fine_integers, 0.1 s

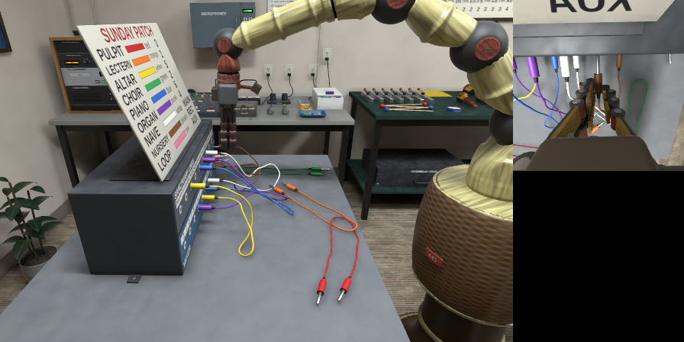R 695 -370 155, 4 -2 -100, -31 -95 1, 12. Base. Camera 894 553 494, -27 -87 -42, -95 30 -1
69538,-37006,15498,30903,-4840,625,1238,0,0,0

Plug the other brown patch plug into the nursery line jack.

70636,-37363,15559,30892,-4841,663,0,12,-2,2
